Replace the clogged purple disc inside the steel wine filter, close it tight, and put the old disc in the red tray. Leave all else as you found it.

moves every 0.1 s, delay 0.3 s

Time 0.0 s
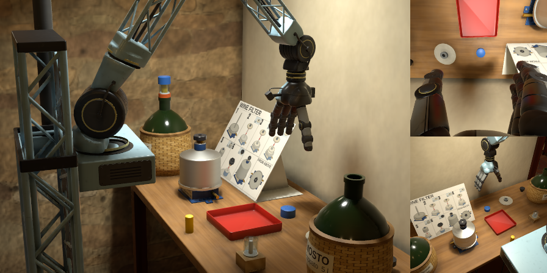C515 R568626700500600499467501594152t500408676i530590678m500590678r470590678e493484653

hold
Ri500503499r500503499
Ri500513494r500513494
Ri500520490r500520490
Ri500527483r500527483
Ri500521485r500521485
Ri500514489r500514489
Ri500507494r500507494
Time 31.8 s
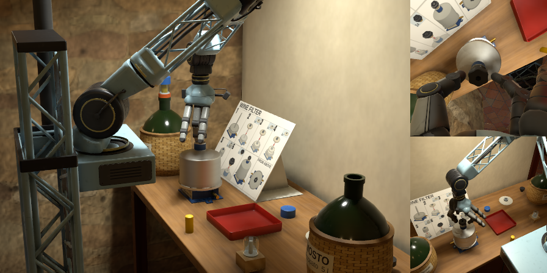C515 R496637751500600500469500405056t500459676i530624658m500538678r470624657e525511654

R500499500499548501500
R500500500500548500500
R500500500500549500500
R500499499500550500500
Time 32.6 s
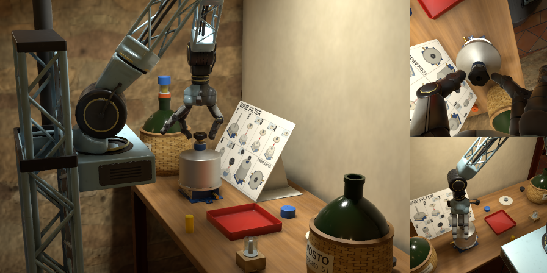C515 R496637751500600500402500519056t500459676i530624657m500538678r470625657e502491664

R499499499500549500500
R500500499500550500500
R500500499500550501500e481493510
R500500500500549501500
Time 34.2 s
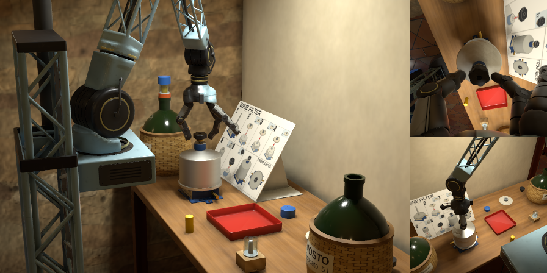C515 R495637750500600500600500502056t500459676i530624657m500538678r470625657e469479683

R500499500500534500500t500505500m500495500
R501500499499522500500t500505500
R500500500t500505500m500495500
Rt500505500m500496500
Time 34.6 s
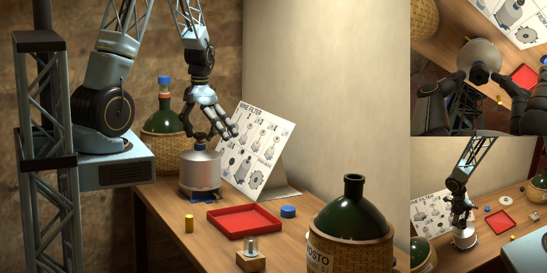C515 R495637750500600501580501441053t500461676i530624657m500537678r470625657e463478686

Rt500505500m500496500
Rt500502500m500498500
R500500499500493500500t500505498i500496503m500492498r500496504e505500497
R500500499501482500500t500509497i500493506m500486496r500493506
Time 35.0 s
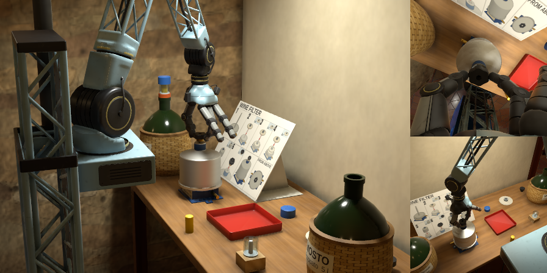C515 R495637750500600500572500430044t500465676i530624657m500532678r470625657e462478687

R501500499501470500500i500492506m500485496r500493506
R500499500500459499500t500510497i500492506m500485496r500492506
R500499500500453499500i500492506r500492506
R500499500500452500500t500510498i500492505r500492506
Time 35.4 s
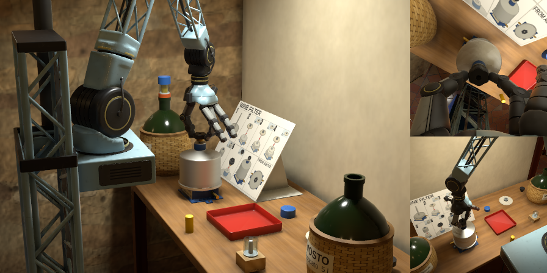C515 R495637750500600500583500444041t500466676i530620661m500531678r470620661e463478686

R500499500500452500500i500492505r500492505
R500499500500452500500i500492505r500492505
R500499500500453500500i500492505r500492505
R500499500500452500500i500492504r500492504
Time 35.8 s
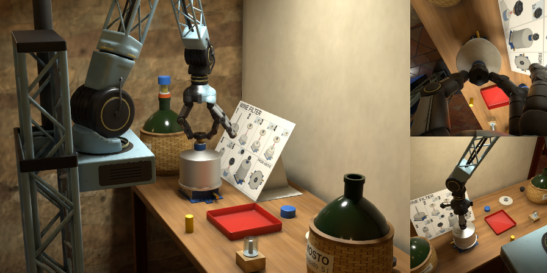C515 R496637750500600500600500509041t500467676i530610668m500531678r470611668e468478683

R500499500500451500500i500492504e519504489
R499499500501450500500i500493503r500496502
R499499500501450500500r500495502
R499499500500450500500
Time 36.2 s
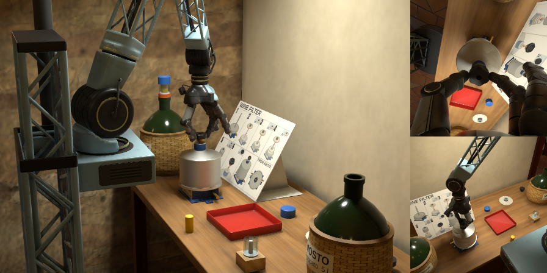C515 R496637750501600500569500572041t500467676i530600673m500532678r470601674e473479680

R499499500500450500500
R499499499500450500500
R499499499500450500500
R499499499500450500500
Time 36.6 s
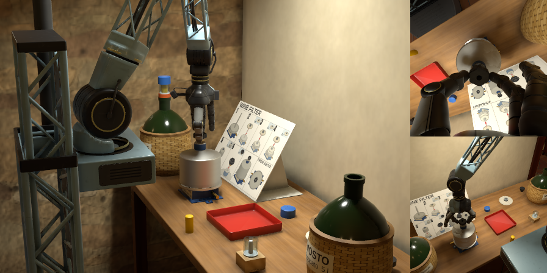C515 R496637750500600500502500600041t500467676i530595676m500532678r470595676e481481675

R499499499500450500500e525511487
R499499499500450500500
R499499498500451500500
R499499498500450500500
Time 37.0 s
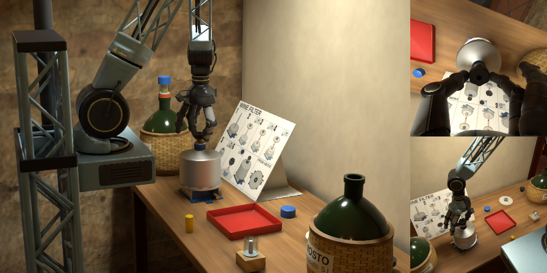C515 R496637751500600500434500575041t500467676i530595676m500532678r470595676e490485671

R499499498500450500500
R500499498500450500500e530519485
R500499498501451500500
R500499498501452500500
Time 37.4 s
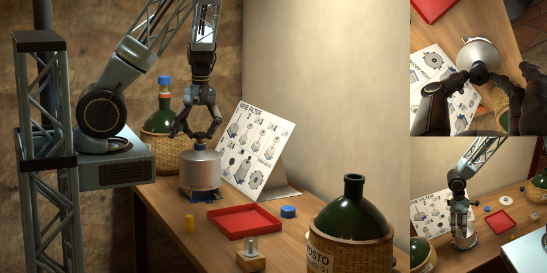C515 R496637751500600500401500511041t500467676i530595676m500532678r470595676e501490665

R500499498500452499500
R500499498500452499500
R501499498500452499500e527526488
R501500498500453500500
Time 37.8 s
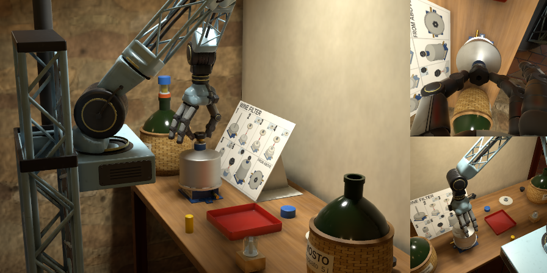C515 R496637751500600501418500442041t500467676i530595676m500531678r470595676e513499659

R500501499500454500500
R500500499500457500500
R500500499500464499500
R501501499500474499500
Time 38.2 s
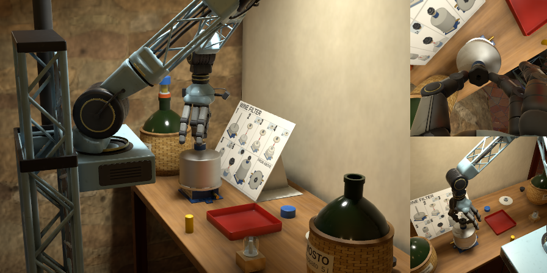C515 R496637751500600500475500403040t500467676i530595676m500531678r470595676e524509654

R500500499500487500500
R500500499
hold
hold
